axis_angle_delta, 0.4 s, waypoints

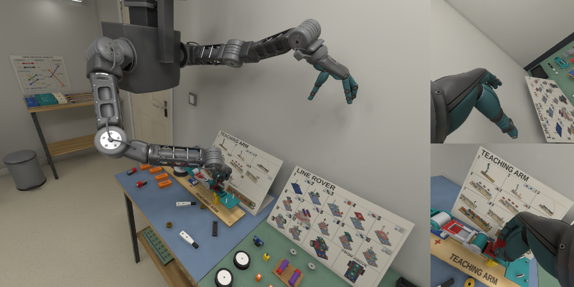R 462 -46 993, -13 3 -99, 23 97 -1, 15, tips 17 32 124, 23 62 126, 7 61 124, -10 43 56. L 790 54 1452, 14 25 -96, -99 2 -14, 96, tips 15 12 123, 21 -106 124, 4 -106 125, -13 -107 122. Base. Camera 771 -719 1591, -40 78 -47, 86 50 10

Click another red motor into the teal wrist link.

right position: 0.0 -0.1 -1.7; rotation: -0.96 0.21 0.16 6.8; gripper: 0.1; thumb: 0.2 2.6 -1.0; index: -0.1 -1.3 -0.4; middle: -0.1 -1.3 -0.6; ring: 0.0 -0.1 0.1
left position: 0.0 0.0 0.0; rotation: -0.36 0.85 -0.38 0.5; thumb: 0.0 0.0 0.0; index: 0.0 0.0 0.0; middle: 0.0 0.0 0.0
